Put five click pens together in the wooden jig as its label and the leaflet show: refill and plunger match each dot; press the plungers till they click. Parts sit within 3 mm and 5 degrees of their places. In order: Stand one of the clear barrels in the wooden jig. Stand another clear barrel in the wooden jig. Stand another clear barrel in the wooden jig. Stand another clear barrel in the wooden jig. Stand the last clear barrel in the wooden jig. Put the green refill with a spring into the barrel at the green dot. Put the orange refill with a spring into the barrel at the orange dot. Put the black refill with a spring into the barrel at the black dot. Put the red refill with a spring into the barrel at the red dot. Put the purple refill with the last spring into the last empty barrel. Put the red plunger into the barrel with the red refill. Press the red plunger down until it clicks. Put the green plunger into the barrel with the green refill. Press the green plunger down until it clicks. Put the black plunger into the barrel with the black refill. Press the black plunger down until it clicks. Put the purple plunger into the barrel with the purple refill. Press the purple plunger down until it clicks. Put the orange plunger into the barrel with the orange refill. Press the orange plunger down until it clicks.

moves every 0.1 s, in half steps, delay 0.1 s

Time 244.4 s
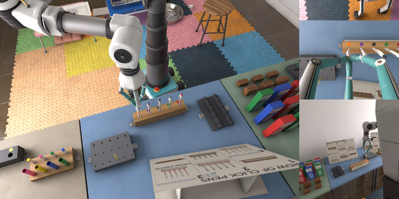C558 R484655346500600500597500477000t500495700i505503700m495503700e402575386

R501504504i493495497
R501514504i493496497
R501524504
R501536502i493496497
R501534502
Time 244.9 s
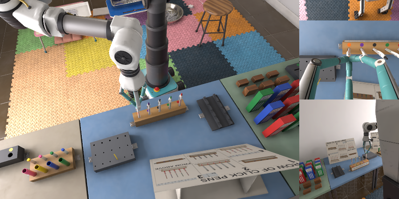C558 R484658347500600500597500477000t500495700i505503700m495503700e402576386

R501492502t500509497i489494496m511493495
R499450503e490468500
R499444503
R499460503i489493495m511493495
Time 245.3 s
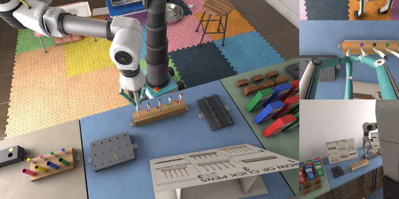C558 R484654346500600499597500477000t500495700i505503700m496503700e401574386

R501486504t500510496i488492494m513492494
Rt500511496i486492494m514491494
Rt500512495i485491493m515491493
Rm516491493
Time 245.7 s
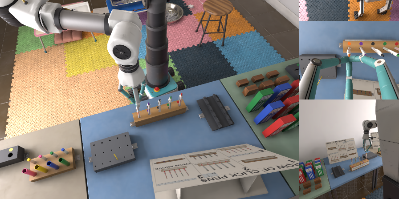C558 R484652346500600500597500477000t500495700i504503700m496503700e401573386

R503492505t500508496i489493494m512493494
R508474512t500490499i506503498m494503498
R518462529t500470501i525514500m475514500
R532458553t500467501i530518501m469518501
